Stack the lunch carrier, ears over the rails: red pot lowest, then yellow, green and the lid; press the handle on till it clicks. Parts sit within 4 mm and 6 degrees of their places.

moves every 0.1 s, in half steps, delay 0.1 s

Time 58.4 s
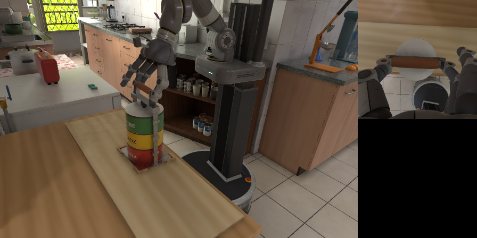C528 R476574440465590475442501582087t500440676i530595676m500550677r470595677e503480550

R500500500
R502496499
R502494499
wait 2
R501496502t500521499m500469495
R501498502t500499500m500499500
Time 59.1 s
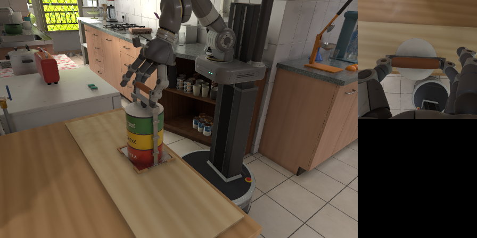C528 R476574440466591475442500582087t500440676i530595676m500550677r470595677e503480550

Rt500499500m500501500
R502500499t500498500m500503500
Rt500497500m500503500
R501498502
R507484505t500486500i500515492m500519500r500515492
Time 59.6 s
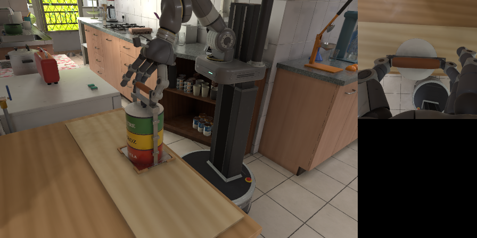C528 R476574440466591475442500582094t500437676i530595676m500554678r470595677e503479550

R512466506t500477500i500517491m500525500r500522487
R516446510t500477501i500517490m500530500r500522486
R518432516i500516489m500522500r500515490e521476526
R519424518t500490499i500513490m500513500r500510492
R518426516i500510491r500507494
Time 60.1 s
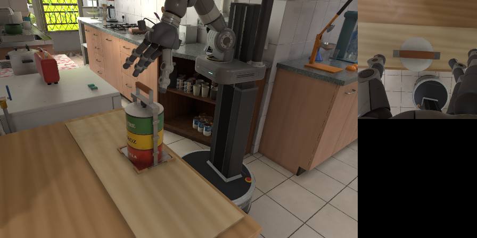C528 R480560442466590475442501582152t500412677i530617664m500588678r470619662e507475555

R517444512
R511464507i500505496
R503482503t500499500i500505496
Rr500501499
hold
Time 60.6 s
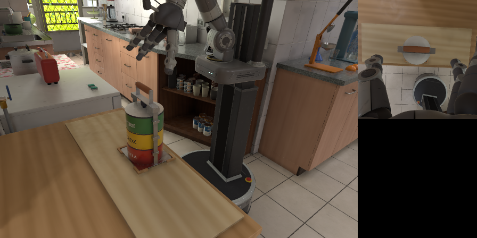C528 R483549445466591475442501582152t500407676i530623659m500591678r470624657e513470559

hold
hold
hold
hold
hold
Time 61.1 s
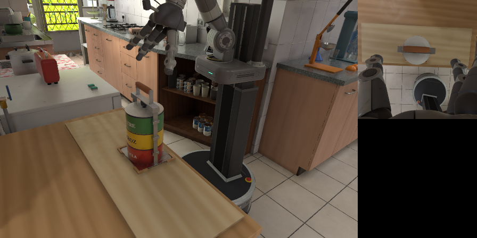C528 R483549445466591475442501582152t500407676i530624657m500591678r470625657e513470559

hold
hold
hold
hold
hold
